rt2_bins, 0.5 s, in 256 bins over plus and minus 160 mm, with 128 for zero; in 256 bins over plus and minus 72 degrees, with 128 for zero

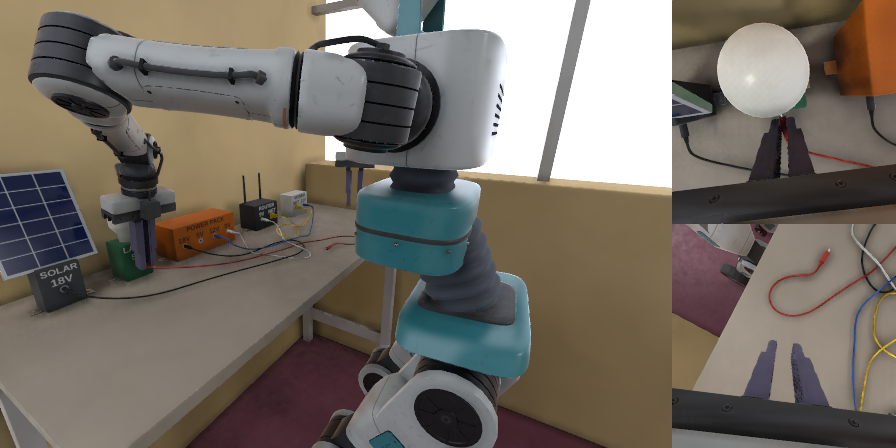R 343 -334 104, -7 16 -98, 94 35 0, 21. L 596 229 48, 17 0 -99, -1 -100 0, 9. Base. Camera -94 585 352, 46 -84 -30, -87 -48 2

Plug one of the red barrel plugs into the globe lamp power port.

0 128 128 128 128 128 128 212 140 128 128 128 126 128 255 128 128 128
